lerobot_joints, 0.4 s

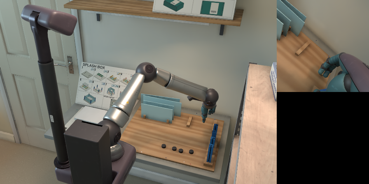R joints 12 65 -55 74 -89 -65 87, 578 -346 185, -5 0 -100, 99 10 -5, 34, tips 15 22 125, 24 71 125, 6 72 125, -10 40 66, -21 39 60. Torso joints 787. Base. Camera -816 -474 1202, 80 30 -53, 35 -94 -1
{"j1.pos": 12.2, "j2.pos": 64.6, "j3.pos": -55.1, "j4.pos": 74.5, "j5.pos": -88.9, "j6.pos": -64.6, "j7.pos": 87.4, "grip.pos": 36, "thumb_x.pos": 15.3, "thumb_y.pos": 22.0, "thumb_z.pos": 124.6, "index_x.pos": 23.7, "index_y.pos": 71.2, "index_z.pos": 125.2, "middle_x.pos": 6.4, "middle_y.pos": 71.7, "middle_z.pos": 125.4, "ring_x.pos": -9.7, "ring_y.pos": 40.4, "ring_z.pos": 66.1, "little_x.pos": -21.4, "little_y.pos": 38.7, "little_z.pos": 59.8, "t1.pos": 786.6, "forward.pos": 0.0, "left.pos": 0.0, "turn_left.pos": 0.0}

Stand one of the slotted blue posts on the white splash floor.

{"j1.pos": 21.1, "j2.pos": 70.1, "j3.pos": -54.3, "j4.pos": 61.8, "j5.pos": -86.9, "j6.pos": -63.2, "j7.pos": 94.1, "grip.pos": 36, "thumb_x.pos": 15.4, "thumb_y.pos": 21.8, "thumb_z.pos": 124.6, "index_x.pos": 23.7, "index_y.pos": 71.0, "index_z.pos": 125.2, "middle_x.pos": 6.4, "middle_y.pos": 71.1, "middle_z.pos": 125.4, "ring_x.pos": -9.7, "ring_y.pos": 40.5, "ring_z.pos": 66.2, "little_x.pos": -21.2, "little_y.pos": 38.6, "little_z.pos": 59.7, "t1.pos": 786.6, "forward.pos": 0.0, "left.pos": 0.0, "turn_left.pos": 0.0}
